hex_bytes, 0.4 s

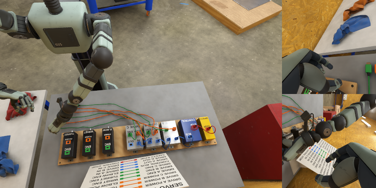R -478 623 255, 26 73 -64, 96 -15 23, 20, tips 12 16 104, 12 62 105, 5 36 62, -8 34 55. L -433 831 240, -26 97 4, 60 12 79, 16, tips 13 -20 104, 13 -59 105, 5 -36 63, -8 -34 56. Base. Camera 1778, 4 87 49, 100 -4 0

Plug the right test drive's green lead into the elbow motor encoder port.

800800800800800800BFE80080080080080080080080080080080080090B87AA3A96FBA22D9CE8800800800800800800800800800800800800800800800
